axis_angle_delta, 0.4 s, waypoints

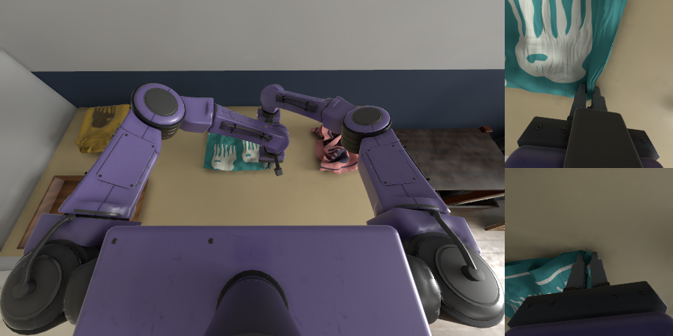R 602 -64 814, 0 6 -100, 0 -100 -6, 13. L 420 -67 813, 0 6 -100, 1 -100 -6, 14. Base. Head 0 66. Camera 108 -1 1477, 41 0 -91, 0 -100 0

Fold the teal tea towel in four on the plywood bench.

right position: 0.0 0.5 -0.2; rotation: 0.06 1.00 -0.06 0.3
left position: 0.0 0.6 -0.2; rotation: -0.09 1.00 -0.01 0.5; gripper: 1.3
base: 0.0 0.0 0.0
